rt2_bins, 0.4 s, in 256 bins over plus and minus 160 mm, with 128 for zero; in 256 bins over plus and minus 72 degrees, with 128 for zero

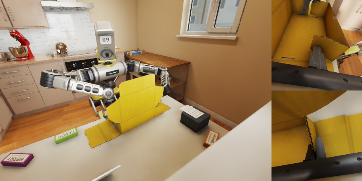R 471 -189 799, 33 -2 -94, -6 -100 0, 2. L 431 51 817, -18 -86 -47, -98 21 1, 0. Base. Camera 978 -420 1309, -71 53 -45, 61 79 -3

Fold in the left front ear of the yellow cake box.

0 128 128 128 128 128 128 255 103 105 129 128 128 119 255 128 128 128
